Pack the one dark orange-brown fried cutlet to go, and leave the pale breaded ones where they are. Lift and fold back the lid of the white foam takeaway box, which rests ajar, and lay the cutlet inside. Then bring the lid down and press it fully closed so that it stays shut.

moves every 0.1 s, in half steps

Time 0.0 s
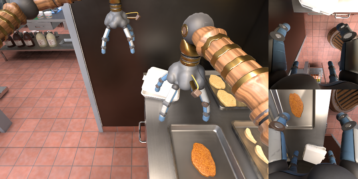C542 R542611357500600500430500571196t500390679i609500679m500609679r391500679e553555254 L476599460500600500570500429195t500610679i610500679m500390679r390500679e373544444

R499498498 L499498498t500499500i499500500r501500500
R501502494t500506500i494500500m500494500r506500500 L500502498499500498500t500494500i494500500m500506500r506500500
R507510489t500512500i489500500m500489500r511500500 L502506499497498495500t500489500i488500500m500512500r512500500
R518522480t500511500i489500500m500489500r511500500 L509514498493494488500t500489500i489500500m500511500r512500500
R531536467t500508500i489500500m500489500r511500500 L516524496488492481500t500492500i489500500m500511500r511500500
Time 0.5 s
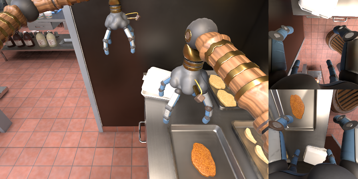C542 R545615354500600500430500571176t500403679i597500679m500597679r403500679e554557252 L478602460506600496572493431175t500597679i597500679m500403679r403500679e372547445

R544548458t500505500i496500500m500496500r504500500e503532457 L519532497486490476500t500494500i496500500m500504500r504500500
R550554451t500505500i496500500m500496500r504500500e501534455 L524534496485488471500t500495500i496500500m500504500r504500500
R553556448t500498501i495500501m500495501r505500501e499534454 L524536496483486471500t500495500i496500500m500504500r504500500
R551558447t500509502i477500501m500477501r523500501e499536456 L524538496483488469500t500500499
R552558449t500501499i499500499m500499499r501500499 L524538496483488469500t500499500
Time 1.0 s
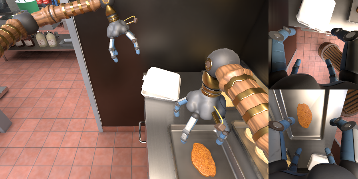C542 R558630342499600500430500571159t500408680i586500680m500586680r414500680e553566237 L485611459530594484574466441162t500591679i591500679m500409679r410500679e363564448

R550560451t500508499i492500500m500492500r508500500 L524538496483488471500t500498501i494500501m500506501r507500501
R547564452t500498499i510500499m500510499r490500499e493534461 L524540496483488471500t500487501i479500501m500521501r521500501
R545568454t500498499e493532469 L526540496483486469500t500497500i495500500m500504500r504500500
R536568466e495536480 L524538496483486469500t500503499i507500499m500493499r492500499e478586488
R520568480e496538493 L524538496483488469500e481584485
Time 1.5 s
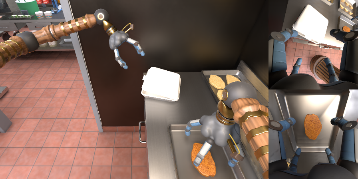C542 R571648330499600500430500571161t500409679i590500679m500590679r410500679e551576227 L494621458557578475566438458150t500587679i582500680m500417680r417500680e355586446

R506556491e498528501 L524538496483488471500r493500499
R499536496e499522506 L524540496483488471500
R498516500 L524538496485486469500
R498504500 L524540496483486469500
L524538496485488471500
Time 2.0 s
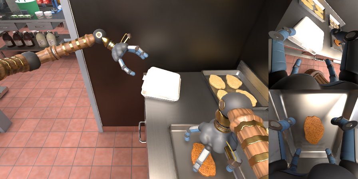C542 R572658329500600500430500571162t500409679i590500679m500590679r410500679e551581226 L503633457581551472547414480159t500589679i589500679m500410679r410500679e350612438

L522536495486488474500
L516528496488490481500
L509518496493494488500
L505508497496498493500
hold
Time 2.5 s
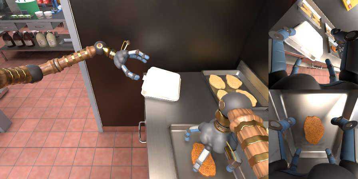C542 R572658329500600500430500571162t500409679i590500679m500590679r410500679e551581226 L507638456589538474536407490159t500589679i589500679m500410679r410500679e351627430

L499498498
hold
hold
hold
hold
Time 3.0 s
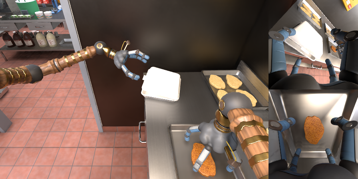C542 R572658329500600500430500571162t500409679i590500679m500590679r410500679e551581226 L507638456589538474536407489159t500589679i589500679m500410679r410500679e351627430

R497498497 L497496497
hold
hold
Rt500502501 L499498498
R498508500t500510501i496500500m500496500r504500500 L510500494
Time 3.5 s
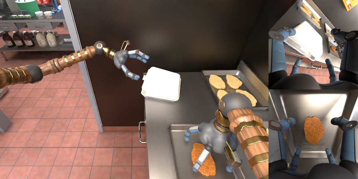C542 R572658328500600500430500571161t500410679i590500679m500590679r410500679e551581226 L507638456589538474536407489159t500589679i589500679m500410679r410500679e351627430

R498520501t500508500 L523502489
R500534502t500503500i496500500m500496500r504500500 L539504485500498498500e534494505
R500542500i496500500m500496500r504500500 L550504484
R498540500t500499500i496500500m500496500r504500500 L545490485
R498532500t500501500i496500500m500496500r504500500 L535470486
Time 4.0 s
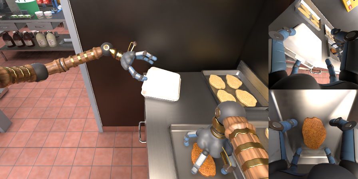C542 R572667329500600500430500571149t500416679i584500679m500584679r416500679e550586227 L518638452589537474536407490159t500589679i589500679m500410679r410500679e359626431

R498524500t500502500i496500500m500496500r504500500 L518452492
R496516499t500503500i496500500m500496500r504500500 L512440495
R496508499t500503500i496500500m500496500r504500500 L514430493e519458523
Rt500503500i495500500m500495500r505500500e502498507 L521428491
Rt500503500i495500500m500495500 L527428490
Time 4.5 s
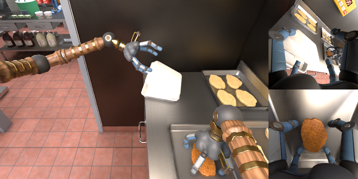C542 R572671329500600500430500571138t500420679i578500679m500578679r422500679e550589227 L524620450589537474536407490160t500589679i589500679m500410679r410500679e363616437

Rt500503500i495500500m500495500r505500500 L532428490
Rt500503500i495500500m500495500r505500500 L536432487499500498500
Rt500503500i495500500m500495500r505500500 L540436488e543462509
Rt500503500i495500500m500495500r505500500 L543440486501500496500e546462508
Rt500504500i495500500m500495500r505500500 L545444485501498496500e548462506
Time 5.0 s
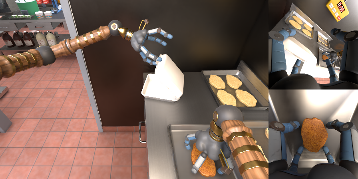C542 R572671329500600500430500571127t500425679i571500679m500571679r428500679e550588227 L536602447590536474534407490160t500589679i589500679m500410679r410500679e374604440

Rt500504500i495500500m500495500r505500500 L547452485
Rt500504500i495500500m500495500r505500500 L549456486499500498500
Rt500505500i495500500m500495500r505500500 L547462485499500498500
Rt500505500i495500500m500495500r505500500 L545468485
Rt500505500i495500500m500495500r505500500 L543472484501500496500
